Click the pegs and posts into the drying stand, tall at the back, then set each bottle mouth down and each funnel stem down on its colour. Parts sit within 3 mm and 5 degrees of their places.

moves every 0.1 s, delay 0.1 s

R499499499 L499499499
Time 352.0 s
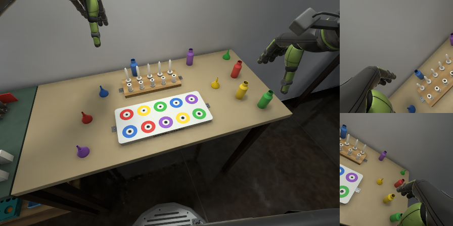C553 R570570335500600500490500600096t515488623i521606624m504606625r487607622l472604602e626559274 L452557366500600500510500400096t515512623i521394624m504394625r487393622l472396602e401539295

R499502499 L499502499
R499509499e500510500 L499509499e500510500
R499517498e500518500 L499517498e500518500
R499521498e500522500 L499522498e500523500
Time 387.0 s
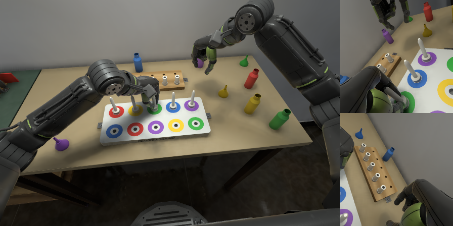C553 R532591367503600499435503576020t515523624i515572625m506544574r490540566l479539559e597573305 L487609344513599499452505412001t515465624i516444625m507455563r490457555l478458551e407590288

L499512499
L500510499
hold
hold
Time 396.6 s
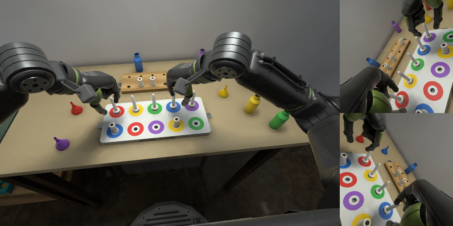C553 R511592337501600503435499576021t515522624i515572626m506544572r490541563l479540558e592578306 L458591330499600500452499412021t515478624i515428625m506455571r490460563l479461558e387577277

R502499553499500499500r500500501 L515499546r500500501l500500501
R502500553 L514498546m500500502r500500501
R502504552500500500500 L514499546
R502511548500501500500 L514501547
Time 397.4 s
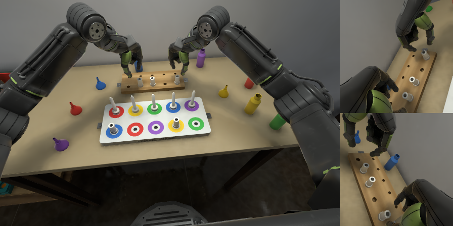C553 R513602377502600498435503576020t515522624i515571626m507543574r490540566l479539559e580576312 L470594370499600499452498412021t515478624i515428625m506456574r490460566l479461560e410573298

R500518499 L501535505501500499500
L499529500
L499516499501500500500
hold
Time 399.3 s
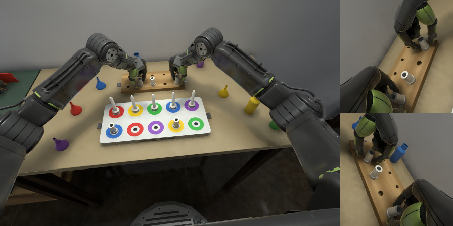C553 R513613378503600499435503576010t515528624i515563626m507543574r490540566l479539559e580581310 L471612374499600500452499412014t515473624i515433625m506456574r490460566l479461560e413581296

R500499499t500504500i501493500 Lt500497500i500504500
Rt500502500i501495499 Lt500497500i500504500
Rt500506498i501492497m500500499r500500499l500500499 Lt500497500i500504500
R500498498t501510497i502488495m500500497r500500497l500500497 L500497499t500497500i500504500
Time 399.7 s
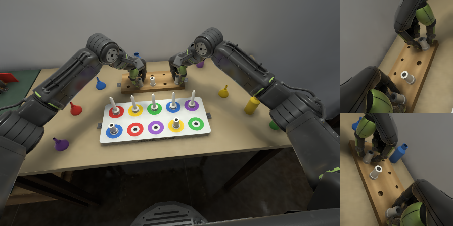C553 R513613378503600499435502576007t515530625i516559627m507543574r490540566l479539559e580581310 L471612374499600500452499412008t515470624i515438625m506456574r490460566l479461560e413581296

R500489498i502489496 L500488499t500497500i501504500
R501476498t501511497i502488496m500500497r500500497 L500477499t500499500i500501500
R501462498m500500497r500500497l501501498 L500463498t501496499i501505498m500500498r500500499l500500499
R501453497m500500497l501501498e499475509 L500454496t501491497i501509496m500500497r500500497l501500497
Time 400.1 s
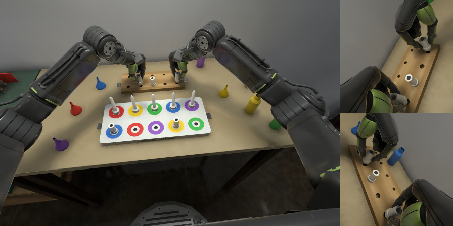C553 R513607377503600499435503576005t515531624i516558626m507543570r490540562l479539556e580579310 L471605374499600500452499412006t515469624i516439626m506456574r490460566l479461560e413579297

R503451488m500500497r500500497l501501498 L500452486i501509497
R507457476t502511497m500500497r500500497l500500498 L501460473t501490498m500500497r500500497
R510472461500500501500 L501474459i501508498m500500497r500500497l501500497
R513489450m500500497r500501498l500500498 L501490449501500499500t501491498m500500497e478504486
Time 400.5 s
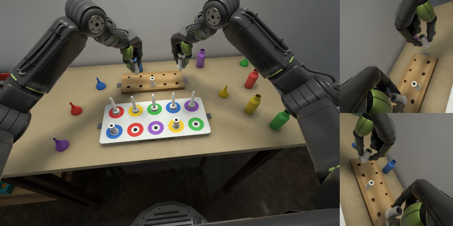C553 R515588370502600500435502576005t515531624i516558626m507544567r491540559l479540554e583571312 L471587365499600500452500412005t515468624i516441625m506456571r490460563l479461557e411572298

R515499446500500501500 L501498445m500500497r500500497e475507482
R515501446 L501500444m500500497r500500497l500500498
R515502446500500501500m500501498r499501499l500501499 L501500445500500500500
R515503447 L501503446m500500497r500499497l500500498
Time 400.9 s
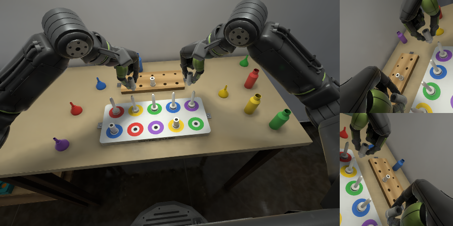C553 R521587347501600501436500577005t515531624i516558626m507544564r491541557l479540552e596574305 L472586342500600502452502412005t515468624i516441625m506456567r491460559l479461554e400574292

R514511451500500500500 L501511451
R511521459t503511497r500501499l500501499 L501520459500501499500
R507530474 L501530474m500500497r499499499l500499499
R503535489 L500535489499500500500
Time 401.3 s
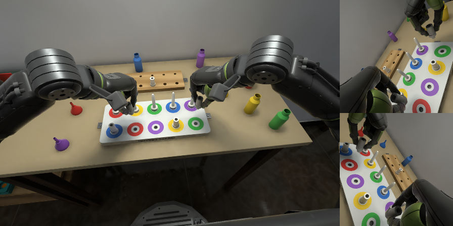C553 R526593328501600503436498577006t515531624i516558626m507545563r490542556l478542551e607577296 L472592323501600504451504413005t515468624i516441625m507456565r491459557l479461552e394578285

R501535496 L500534497
R500530498 L500529498r500498499l500499499
R500517499500500501500 L500517498
hold
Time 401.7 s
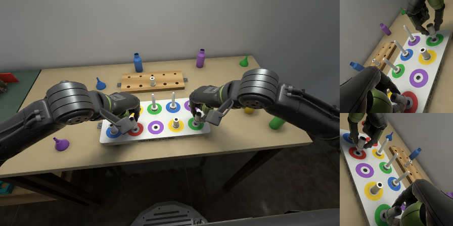C553 R527608326501600501436500577006t516531624i516558626m507545563r490542556l478542551e610583288 L472606321500600502452502413005t515468624i516440625m507455563r490458556l478459551e392586278

R500499499
hold
hold
R499500500499500499500 L500500500499500501500
R498502501497500499500 L500502500498500502500
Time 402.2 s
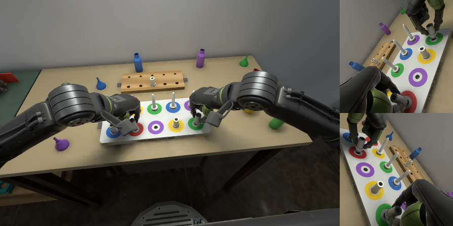C553 R527608327500600501436499577006t516531624i516558626m507545563r490542556l478542551e611583287 L472607322500600502452502413005t515468624i516440625m507455563r490457556l478459551e392587277

R499503501 L500503500
R500503501 L500503500
R500503499 L500503500
R500504498 L500504499
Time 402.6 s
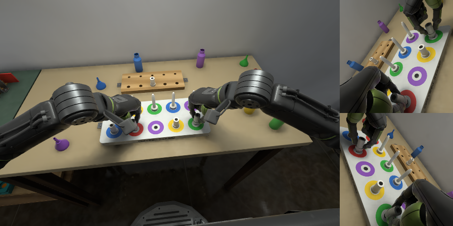C553 R526610327501600499436502577006t516531624i516558626m507545563r490542556l478542551e610584288 L472608322499600501452500413005t515468624i516440625m507455563r490457556l478459551e393587278

hold
hold
hold
R500503500 L500503500
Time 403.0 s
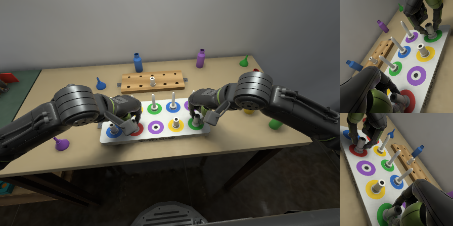C553 R526610327501600499436501577005t516531624i516558626m507545563r490542556l478542551e610584288 L472609322499600501451500413005t515468624i516440625m507455563r490457556l478459551e393587278

R500506499 L500506499
R500507499 L499507499
R500508499 L499508499
R500509499e502500498 L499509499
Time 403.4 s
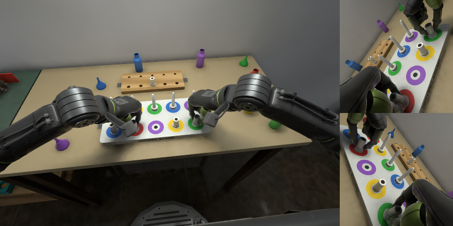C553 R526612328501600500436501577005t516531624i516558626m507545563r490542556l478542551e610585288 L472610323499600502452501413004t515467624i516441625m507455563r490457556l478459551e393588277

R501510500 L499510499
R501510500499500499500
hold
hold
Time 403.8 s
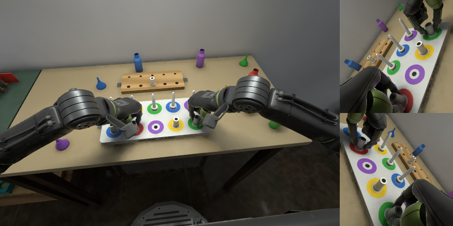C553 R526613328501600500436501577006t516531624i516558626m507545563r490542556l478542551e611585287 L472612323499600502452501413004t515468624i516441625m507455563r490457556l478459551e393589277

R500503499t501506499i501495499 L499502499t501496499i501504499
R500499499t501500500i500499500 L499499499t500501500i500501500
R500498499t500498500i500502500 L500498500t500502500i500498500
R500496499t500496500i499504500 L500495499499500500500t500504500i500496500
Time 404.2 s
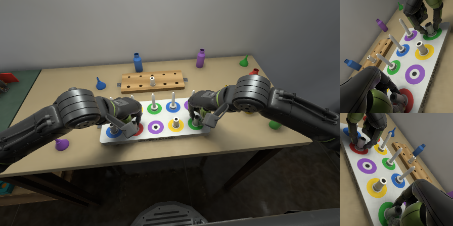C553 R526612327501600499436502577007t516530624i516559626m507545563r490542556l478542551e610584287 L472611322499600501452500413006t515469624i516440625m507455563r490457556l478459551e393588276

R500484499t500490500i499513499m500500502r500499502l500499501 L499483499t500509500i499489500m500500502r500501502l500501501
R501470499t499480500i499524499m500497504r500497503l501497503 L500469500i499490500m500501507r500503503l500502505
R504458502500501500500t500485500i500519500m500499507r500499506l500499504 L501458504t500505500m500501505r500502506l500501504
R509453507500503500500i500511500m500500506r500499504l500499503 L503454511m500500506r500501504
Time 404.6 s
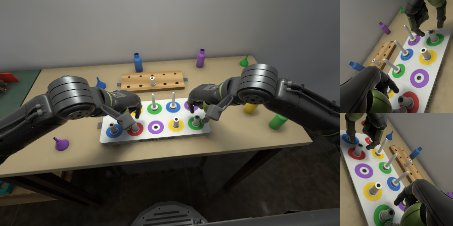C553 R527603327501600499436502577029t515516625i515576625m507543566r490540558l478540553e610582289 L472602322499600500452500413019t515477624i515430625m507456567r490459558l478460554e394585280

R523466518500507499500t500498500m500501506r500500503l500499506 L506468528m500500506l501500502
R536483528500511499500m499500505r500500502 L509485545r500499504
R542494533500514500500r500500502 L512495552
R543498534500514500500r500500502 L512498553l500500502
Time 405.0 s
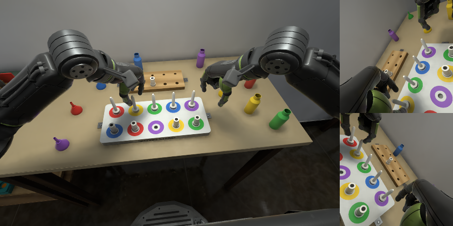C553 R539591337502600499446502584037t515511625i515582625m506543573r490540563l478539559e613574290 L475591337499600499452499413020t515477624i515428625m507457573r490459563l479461556e400578290

R543498534501514500500r500500502 L511499554r500500502
R542498533501514500500r500500502 L510500553r500501501l500500502
R542497534501514499500r500500502l501500500 L510504552l500500502e527489517
R542498534501514499500 L509510549
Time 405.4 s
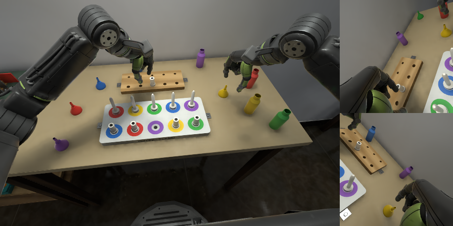C553 R558591352501600499466502594037t515511625i515582625m506543574r490540565l478539559e618571284 L481591361499600499451498413020t515477624i515428625m507457574r490459566l478461558e412574299

R541498534501514499500 L506523537
R541498533501514499500 L503536522
R540499532501515499500 L500538509
R538501531501515499500 L499533502
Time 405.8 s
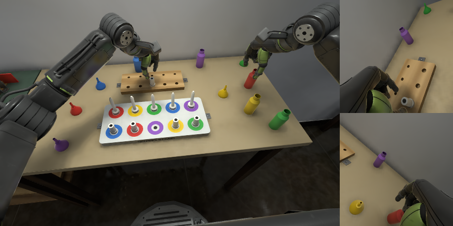C553 R577591366502600499487501599037t515511625i515582625m506543574r490540566l479539559e618570284 L483603375499600499451498413020t515477624i515428625m507457574r490460566l478461559e421575302

R527507522500514500500 L499518499
R516511512501512500500 L499506499
R506507504501506499500
hold
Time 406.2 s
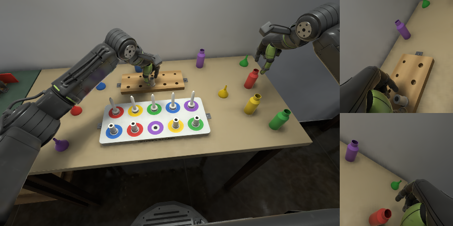C553 R588594375502600499506501600037t515511625i515582625m506543574r490540566l479539559e616571287 L483610375499600500451499413020t515477624i515428625m507457574r490460566l478461559e421579300

R498499499
hold
hold
hold
hold
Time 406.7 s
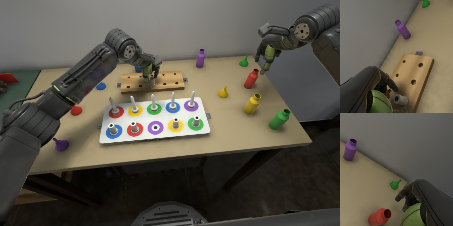C553 R588595375502600499506501600037t515511625i515582625m506543574r490540566l479539559e616571287 L483610375499600500452499413020t515477624i515428625m507457574r490460566l478461559e421579300

R498498499500501500500
hold
hold
hold
R498508497t500505500i500495500 L499502498t500496500i500505500
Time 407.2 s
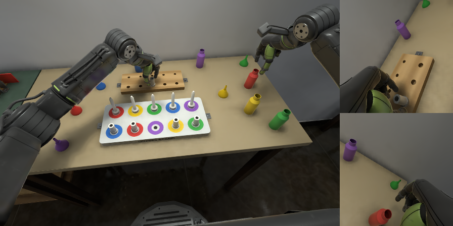C553 R588595375502600499507501600037t515511625i515582625m506543574r490540566l479539559e616571287 L483610375499600500452499413020t515477624i515428625m507457574r490460566l478461559e421579300

R497518496 L498506498
R498522497i500495500 L498506498t500496500i500505500
R499520499t500504500i500495500 L499503499t500497500i500505500
R499516499t500504500i500495500 L499501499t500497500i500505500
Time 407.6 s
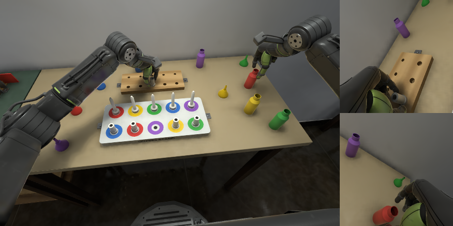C553 R587601374502600499507501600030t515515625i515577626m506543574r490540566l479539559e617573285 L483612375499600500452499413014t515474624i515433625m507457574r490460566l478461559e421581300

R499511498t500504500i500495500e502501497 Lt500497500i500505500
R499505498t500504500i500495500 Lt500496500i501505500
Rt500505500i500495500 Lt500496500i501505500
R499502499t500505500i500494500 Lt500496500
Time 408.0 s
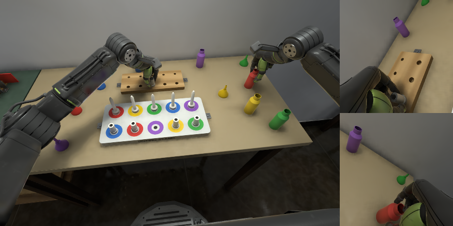C553 R587606374502600499507500600023t515520625i515572626m506543573r490540566l479539559e617574284 L483612375499600500452499413008t515470624i515438626m507457574r490460566l478461559e421581300

Rt500505500i500499500 L500498499t500501500i500502499
Rt500501499i500498499 L500489499t500496499i500506498l501500499
Rt500505499i500493499m500501501r500500499 L499477499t501491498i501510497m500500497r500500497l501500497
Rt500509498i501489498m500501498r500500497l500500498 L499463499t501489497
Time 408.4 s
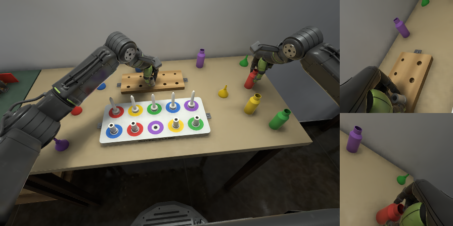C553 R588606375502600499507500600019t516523625i515571626m506543572r490540566l479539559e617574284 L483610375499600500452499412007t515470624i516440625m507457574r490460566l478461559e421580300

Rt500510498i501488498m501500497l501500497 L500454497t501489497i501509497m500500497r500500497
Rt500511498m500500497r500500497 L501453486i501510497m500500497r500500497l501500498e496477506
Rm500500497r500500497l501501497 L502459473i502510497m500500497l501500498
Rm500500497r500500497 L503474459500500499500m500500497r500500497l500500498
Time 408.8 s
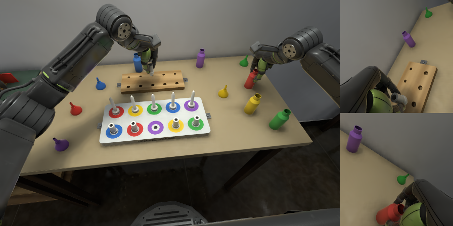C553 R587607374502600499507501600018t515523624i515568626m506543569r490540563l479539557e617574284 L483593373499600500452500413004t515468624i516441625m507456570r490460562l479461556e420572303

Rm500500497r500500497l500500498 L505489449m500500497r500500497l500500498
Rt501511498m500500497r500500497l500500498 L505498446500500500500
L506500446500500500500m500500497r500499497l500499498
Rm500501498r500501498l500501498 L506501445500500499500
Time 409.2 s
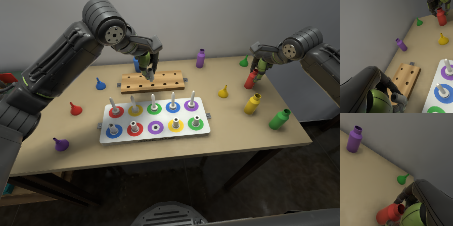C553 R588607375502600499507501600018t515524624i515569626m506543566r490540560l479539554e617574284 L486586353500600502452501412004t514468624i516441626m507456566r491460559l479460554e414573300

L506503446500500499500
L504511452500500500500t503490498m500499498r499499499l500499499
Rm500501499r499501499l500501499 L504520460500500500500e494513492
L502530474
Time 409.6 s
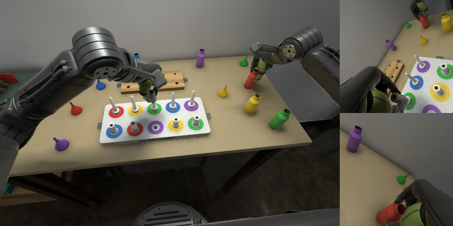C553 R588607375502600499507501600018t515524624i515569626m506544564r491541558l479540552e617574284 L488588330501600503452503412004t515468624i516441626m507456564r490459557l479459552e410578297

L500535488t502490497r500498499l500499499
Rr500501499l500501499 L500535495
L500529498
L500516499
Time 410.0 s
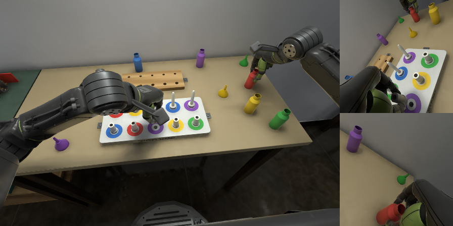C553 R588606375502600499507501600018t515524624i515569626m506545563r490541557l478541551e617574285 L489602323501600503452503412005t516468624i516441626m507455563r490457556l478458551e407586291

hold
hold
hold
L498500501498500500500
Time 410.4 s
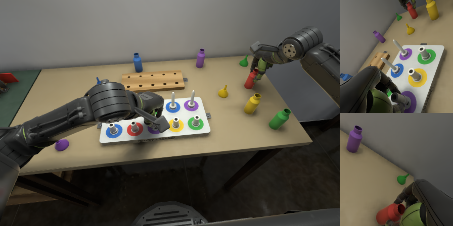C553 R587606375502600499507501600018t515524624i515569626m506545563r490542556l478542551e617574285 L489607323501600503452503412005t516468624i516441626m507455563r490457556l478458551e407588289

L497502502496500501500
L498503501
L499503500
L499504499
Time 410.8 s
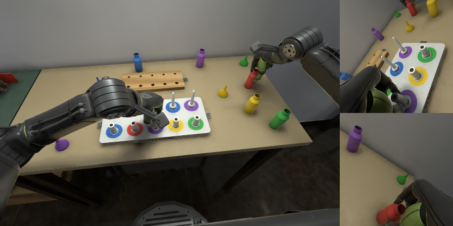C553 R588606375502600499507501600018t515524624i515569626m506545563r490542556l478542551e617574285 L489608324500600499452499412005t516468624i516441626m507455563r490457556l478458551e407588290

L499504499
hold
hold
hold
L499504499
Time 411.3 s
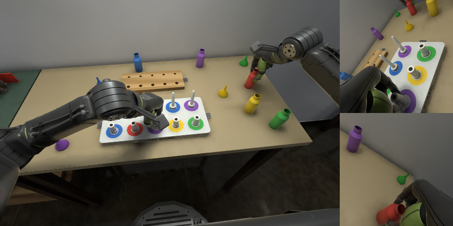C553 R588606375502600499507501600018t515524624i515569626m506545563r490542556l478542551e617574285 L489609324500600499452499412005t516468624i516441626m507455563r490457556l478458551e407588289

L499506499
L499508499
L499508498
L499509498
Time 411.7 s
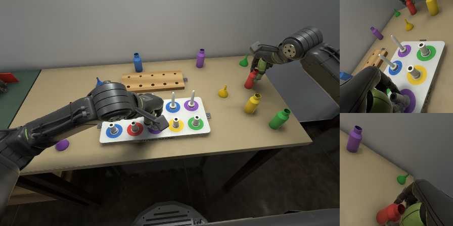C553 R588606375502600499507501600018t515524624i515569626m506545563r490542556l478542551e617574285 L489610324500600500452500412005t515468624i516441626m507455563r490457556l478458551e406589289

L499511498
hold
hold
Ri501488497r500501499 L499502499t501492498i500507498
